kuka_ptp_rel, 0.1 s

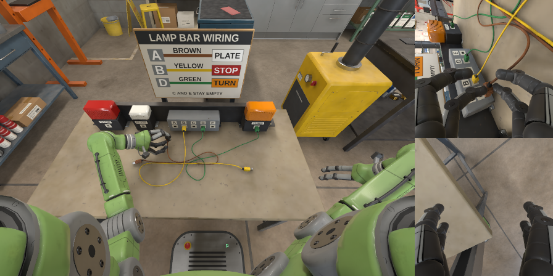R joints 57 -26 88 55 70 -151 131, 315 -512 908, 11 2 -99, -54 -84 -8, 126, tips 18 -74 147, 18 74 147, -18 74 147, -18 -74 147. L joints 27 -18 58 64 101 -120 -34, 524 178 896, 39 -77 -50, -28 42 -86, 32, tips 18 24 130, 18 -24 130, -18 -1 139, -18 23 148. Torso joints 665. Base. Head 0 54. Camera 105 -1 1502, 58 0 -81, 0 -100 0

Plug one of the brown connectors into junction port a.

L: PTP_REL {A1 -0.43, A2 4.41, A3 -2.82, A4 -4.56, A5 3.87, A6 -1.82, A7 -3.29}
L: GRIP(31.9)
